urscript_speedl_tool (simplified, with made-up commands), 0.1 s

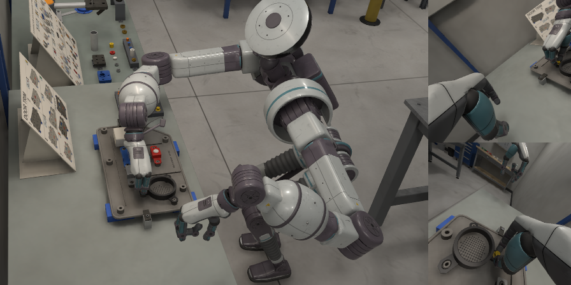R -117 1275 1267, 1 100 0, 18 0 -98, 0, tips 21 44 153, 24 73 154, 9 55 80. L 61 1153 970, -1 100 1, 99 1 12, 29, tips 22 -24 153, 22 -93 155, 9 -54 92. Base. Camera 1348, 6 64 77, 100 -10 0

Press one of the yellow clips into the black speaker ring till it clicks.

right: speedl(in_tool([0.000, 0.000, 0.053, 0.00, 0.00, 0.00]), a=5)
right: rq_move(255)
right: set_thumb([0.000, 0.023, -0.010])
right: set_index([0.001, -0.032, -0.010])
right: set_middle([0.000, 0.010, -0.006])
left: speedl(in_tool([0.000, 0.000, 0.000, 0.00, 0.00, 0.00]), a=5)
left: rq_move(193)
left: set_thumb([0.000, 0.000, 0.000])
left: set_index([0.000, 0.000, 0.000])
left: set_middle([0.000, 0.000, 0.000])
set_base([0.000, 0.000, 0.00])
